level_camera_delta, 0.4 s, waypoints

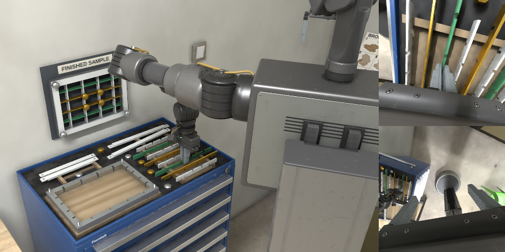R 436 353 1213, 0 100 0, 96 0 -26, 110. L 4 827 1220, 0 100 0, -66 0 75, 4. Base. Camera 850, 1 49 87, 100 -3 0

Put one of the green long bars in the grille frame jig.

R500499499 L495470495500500500496 B500500500
